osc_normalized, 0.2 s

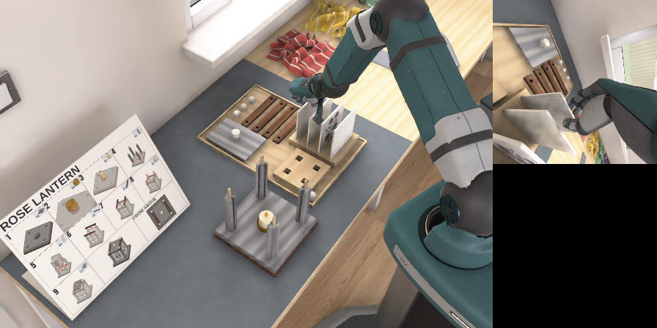R -116 -609 143, -46 -13 -88, 31 -95 -2, 15, tips 15 31 124, 24 62 125, 7 62 125. Base. Camera 643 202 1197, -35 -53 -77, -83 56 -1

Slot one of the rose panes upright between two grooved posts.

[0.000, -0.001, -0.040, 0.000, 0.000, 0.000, 0.84, 0.000, 0.000, 0.000, 0.000, -0.011, 0.000, 0.000, 0.000, 0.000, 0.000, 0.000, 0.000]
